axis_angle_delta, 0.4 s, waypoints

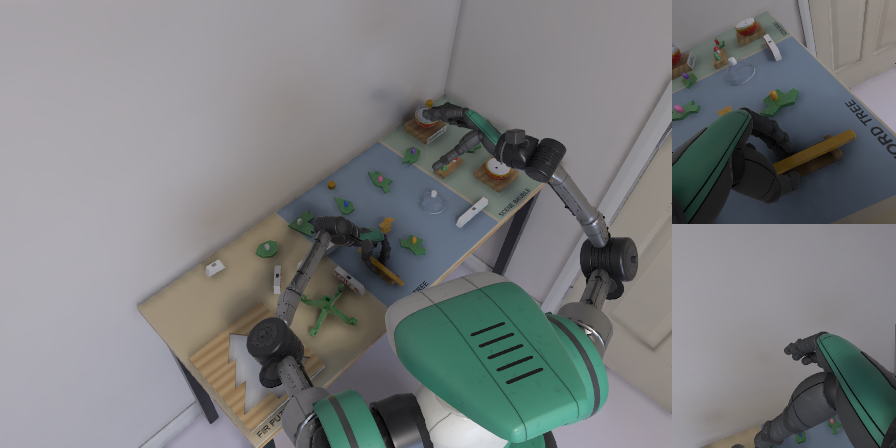R 521 -159 481, 41 75 -51, 90 -25 36, 96, tips 15 -12 123, 21 106 124, 4 106 125, -13 107 122, -28 104 102. L 567 -86 22, -27 -11 -96, -38 92 0, 24, tips 15 -27 125, 23 -66 126, 7 -67 125, -10 -40 66, -21 -39 60. Base. Camera -176 332 1235, 58 -23 -78, -37 -93 0

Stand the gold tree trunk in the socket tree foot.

right position: 0.0 0.0 0.0
left position: 0.0 0.1 -0.1; gripper: 1.4; thumb: 0.0 -0.5 0.0; index: 0.0 0.7 0.0; middle: 0.0 0.5 0.0; ring: 0.0 0.0 0.0; little: 0.0 0.0 0.0
base: 0.0 0.0 0.0
